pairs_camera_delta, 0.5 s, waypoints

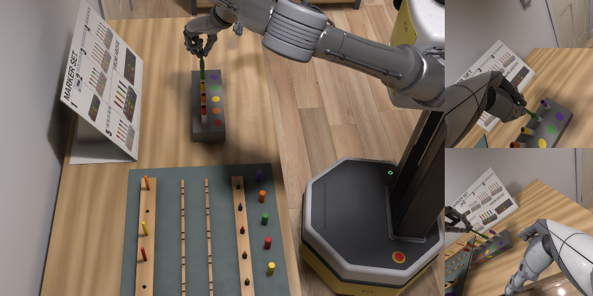R 100 -386 1588, -10 97 -23, -88 2 47, 104, tips 9 -10 133, 25 112 135, 6 113 135, -11 113 131. L -59 -276 1432, -1 62 78, 95 25 -20, 0, tips 17 -43 134, 26 -57 135, 7 -56 135, -11 -44 67. Base. Camera 1145, 0 -62 -78

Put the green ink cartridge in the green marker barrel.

R: position x=+0 y=+0 z=+0 rotation rx=+0.1 ry=+0.0 rz=+0.0 index index_x=+0 index_y=+0 index_z=+0 middle middle_x=+0 middle_y=+0 middle_z=+0 ring ring_x=+0 ring_y=+0 ring_z=+0 | L: position x=+2 y=+17 z=+18 rotation rx=+1.4 ry=-1.0 rz=+0.8 thumb thumb_x=+1 thumb_y=-5 thumb_z=-1 index index_x=-1 index_y=+3 index_z=-1 middle middle_x=+0 middle_y=+2 middle_z=-1 ring ring_x=+0 ring_y=+0 ring_z=+0 | base forward=+0 left=+0 turn_left=+0.0
